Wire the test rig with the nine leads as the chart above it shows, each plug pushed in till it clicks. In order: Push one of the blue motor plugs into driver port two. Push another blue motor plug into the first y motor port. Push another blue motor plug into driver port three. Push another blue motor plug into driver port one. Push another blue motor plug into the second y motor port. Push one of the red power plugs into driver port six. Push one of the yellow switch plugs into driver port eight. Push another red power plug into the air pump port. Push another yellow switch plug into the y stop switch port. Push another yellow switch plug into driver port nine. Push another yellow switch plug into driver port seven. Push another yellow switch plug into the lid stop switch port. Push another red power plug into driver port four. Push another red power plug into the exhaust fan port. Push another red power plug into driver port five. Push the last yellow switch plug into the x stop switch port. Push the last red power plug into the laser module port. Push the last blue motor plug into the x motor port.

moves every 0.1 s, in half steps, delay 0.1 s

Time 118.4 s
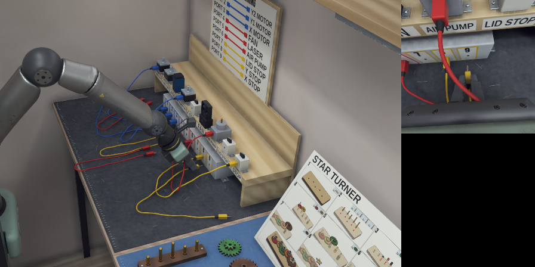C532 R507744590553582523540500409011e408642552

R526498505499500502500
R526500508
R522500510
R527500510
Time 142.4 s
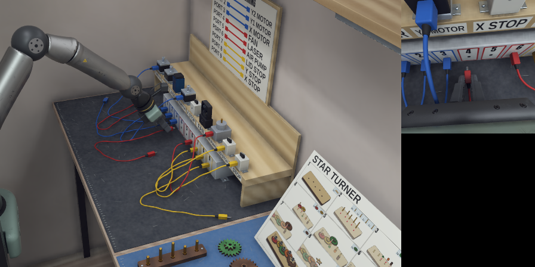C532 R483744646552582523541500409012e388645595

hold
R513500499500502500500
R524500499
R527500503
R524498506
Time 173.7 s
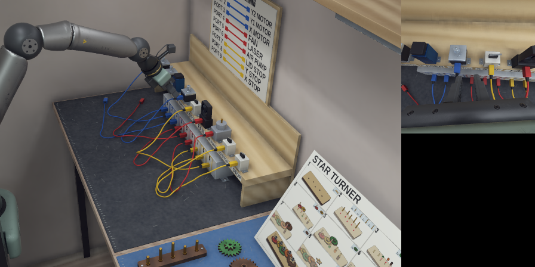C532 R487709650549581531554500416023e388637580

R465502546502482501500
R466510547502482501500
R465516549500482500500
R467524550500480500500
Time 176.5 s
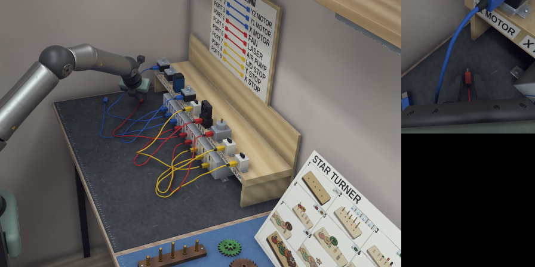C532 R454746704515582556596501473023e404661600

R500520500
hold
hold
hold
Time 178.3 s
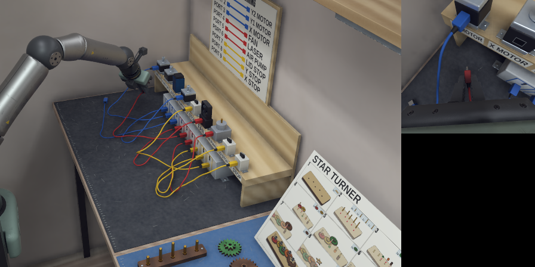C532 R460732698530582549585500447012e392651600

R527462463500534500500
R531466460500534500500
R532470454498534499500
R535474451498536499500
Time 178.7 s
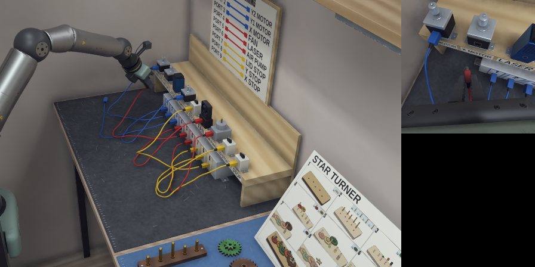C532 R465725691540582541571501430012e387648600

R535478451500536500500
R534482453500532500500
R529486457500528500500
R521492468499522502500
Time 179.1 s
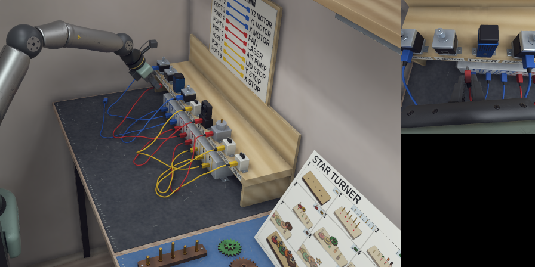C532 R472720680550582529550501414012e382646601

R512496482500512500500
R505498492498506499500
R502498497
R502500501500500500500
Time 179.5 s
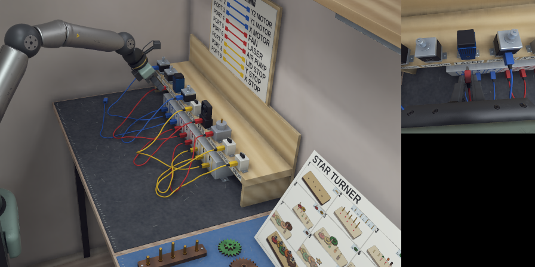C532 R475718675553582523540500408012e381646602

R500500500
hold
R502500501
R512500503
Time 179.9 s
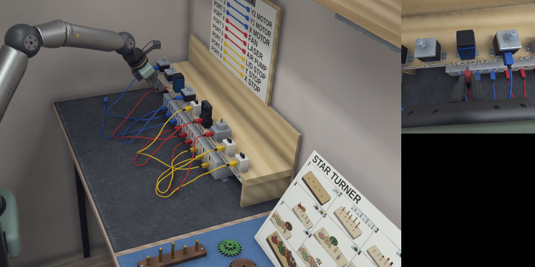C532 R476718675553582523540500408012e381647602

R520500506
R523502508
R521500509
R521500509
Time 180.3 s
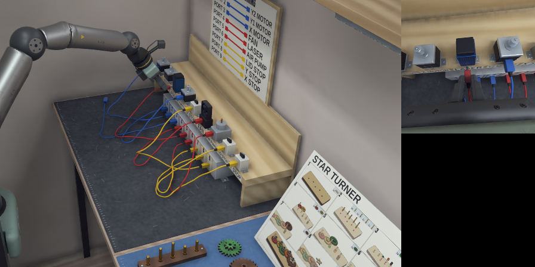C532 R480718676552582523540500408012e384649603

R523500508
R524502511
R527502513
R524502511
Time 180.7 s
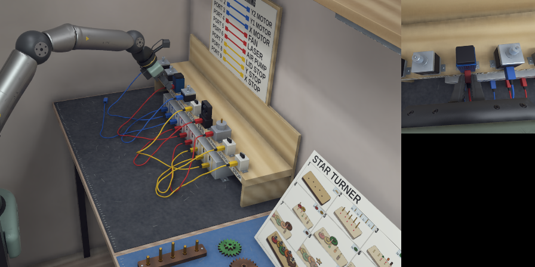C532 R483718678551583522540500408012e388653605

R519502510
R512502508
R505502503
R502502501
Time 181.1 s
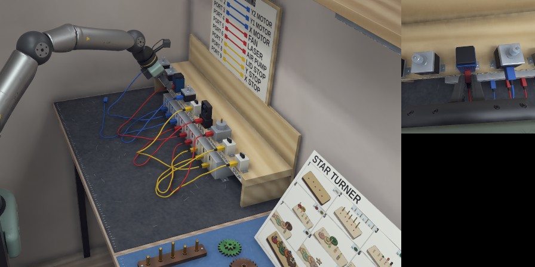C532 R483718678552583522540500408012e388653605

R497502501
hold
hold
R497500501500500500514
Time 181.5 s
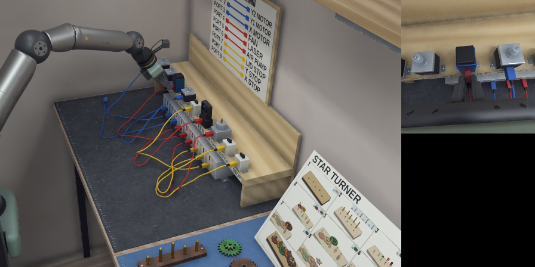C532 R483718678553582523540500408012e387652604

hold
R498500499
hold
R498498499
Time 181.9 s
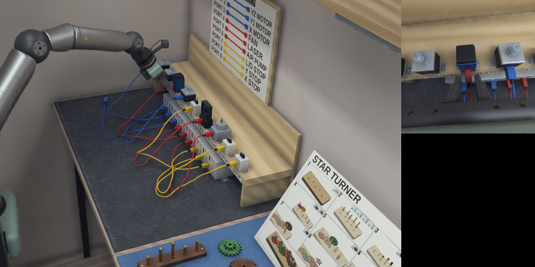C532 R483719678553582523540500408026e386651604

R492488497500498500500
R485478497500496500500
R470476502500492500500
R457478507499486502500
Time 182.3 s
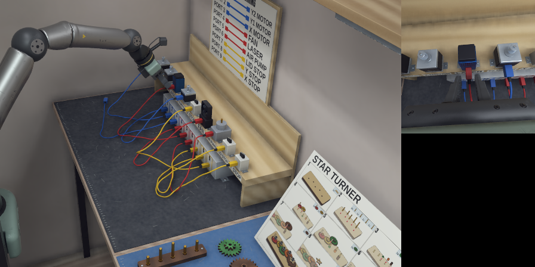C532 R480715677552582524542500409026e385649603

R446480513500478500500
R442484515500472500500
R440490518500472500500
R445496519500474500500
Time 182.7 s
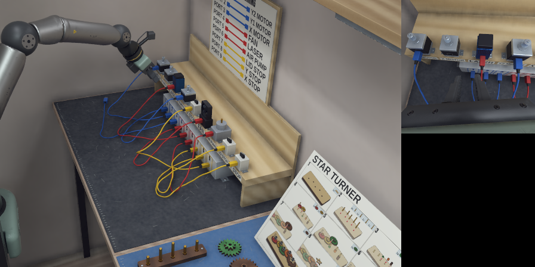C532 R468711680547582533557500418026e380643597

R444504520500472500500
R442508522500470500500
R440516525499468502500
R438522529499468502500
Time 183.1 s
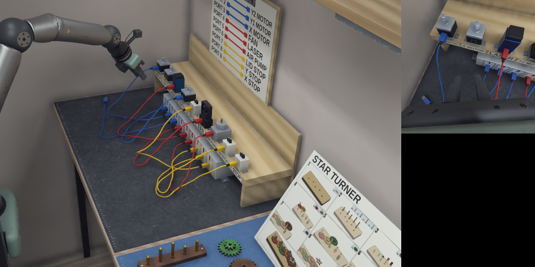C532 R454713686538582544576500435026e379638592

R436530532500466500500
R433534533500464500500
R436538532501464503500
R439540531502464501500
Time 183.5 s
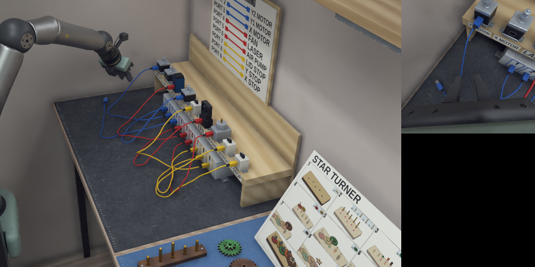C532 R439720693524582552591500458026e381639590

R442542529500466500500
R445544526500468500500
R451548523500468500500
R457548522500468500500
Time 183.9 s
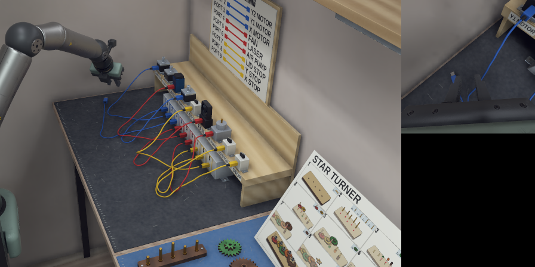C532 R428729698512582556598500479026e386641591

R464550519499470502500
R468548515499472502500
R477538509502478501500
R487526506502486501500
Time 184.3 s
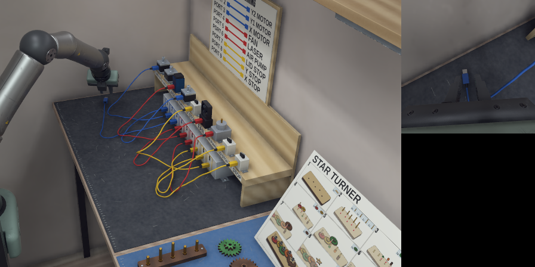C532 R420740702499582557600500501026e394647593

R494512501
hold
R500500500
hold
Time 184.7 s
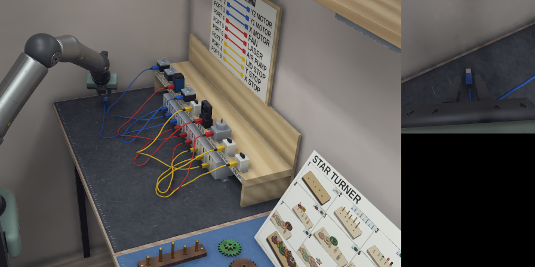C532 R419742702497582557600501505026e397650594

hold
hold
R500514500499498497500
R500530500
R500536500500498500500
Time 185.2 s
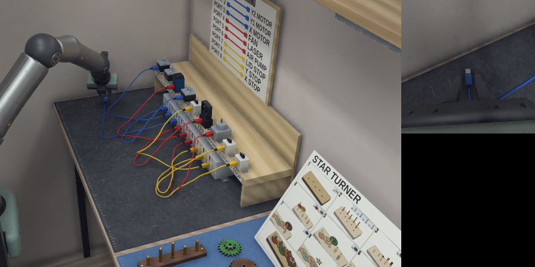C532 R419743702497582557600500506026e397650594

R500532500
R500518500
hold
R500500500
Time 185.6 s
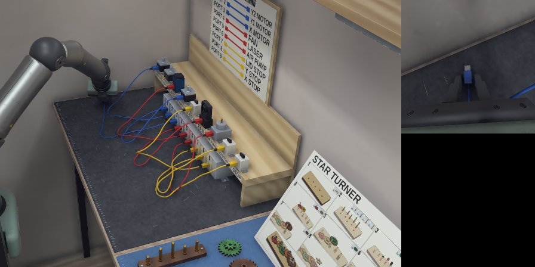C532 R419749703496582557600500506026e399653596

hold
R500500500500500500474
hold
hold
hold
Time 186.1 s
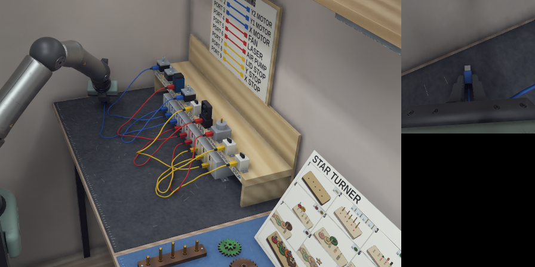C532 R419750703497582557600500506015e399653596

R500498500
R501488498
R503476499500502500500
R508468496500510500500
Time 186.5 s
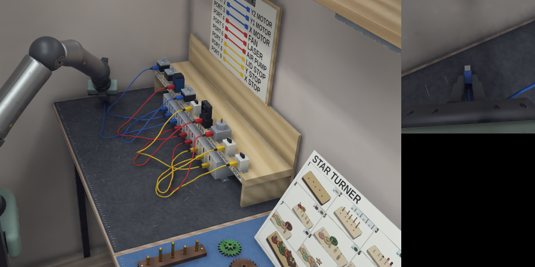C532 R419748702497582557600500506015e399653595

R513462492500516500500
R518454488500524500500
R524448485500532500500
R525444483500534500500
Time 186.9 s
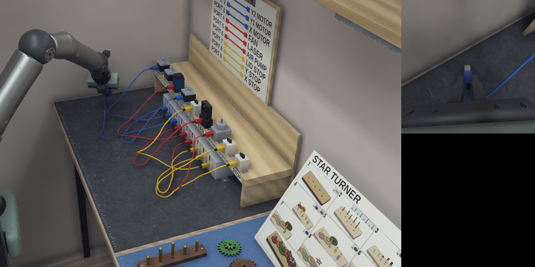C532 R423739700505582557600500491015e393647593

R528444483498536499500
R531448482498536499500
R533450483500534500500
R538458482500532500500
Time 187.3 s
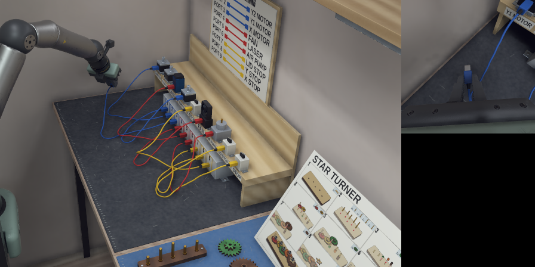C532 R429727696520582553594500465015e381640593

R537466484500530500500
R536474485501528498500
R538480489501526498500
R543488493498526499500
